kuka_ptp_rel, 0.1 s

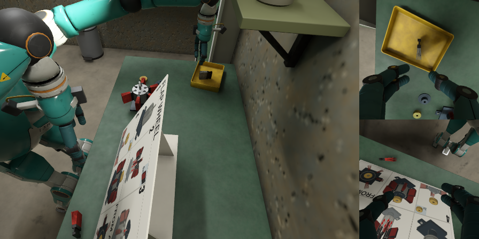R joints 146 81 -77 113 124 -104 -52, 409 -201 202, 0 0 -100, -49 87 0, 86, tips 0 -55 146, 12 48 147, -12 48 147. L joints 128 60 -80 49 -81 101 -58, 662 307 116, 1 0 -100, 23 -97 0, 34, tips 0 26 146, 12 -25 147, -12 -25 147. Torso joints 345. Base. Camera 644 -435 591, -4 64 -77, 99 13 6

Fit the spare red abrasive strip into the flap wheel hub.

R: PTP_REL {A1 -0.94, A2 0.92, A3 0.52, A4 0.33, A5 -0.43, A6 -0.40, A7 -4.64}
R: GRIP(70.3)
R: SET_thumb({thumb_x 0.0, thumb_y 2.4, thumb_z 0.0})
R: SET_index({index_x 0.0, index_y -3.9, index_z 0.0})
R: SET_middle({middle_x 0.0, middle_y -3.9, middle_z 0.0})
L: PTP_REL {A1 0.55, A2 1.82, A3 -1.23, A4 4.03, A5 1.38, A6 -0.79, A7 2.20}
L: GRIP(34.2)
